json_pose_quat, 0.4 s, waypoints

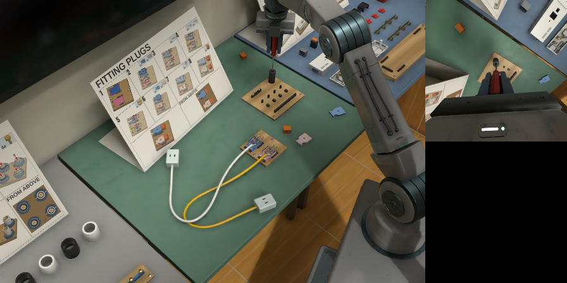R 554 -407 905, -2 0 -100, -95 -31 2, 20. Base. Camera 147 788 1932, 30 -57 -76, -90 -44 -2
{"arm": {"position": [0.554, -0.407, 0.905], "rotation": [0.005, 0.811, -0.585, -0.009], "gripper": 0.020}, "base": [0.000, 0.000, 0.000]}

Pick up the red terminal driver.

{"arm": {"position": [0.539, -0.368, 0.918], "rotation": [0.006, 0.902, -0.431, -0.008], "gripper": 0.015}}
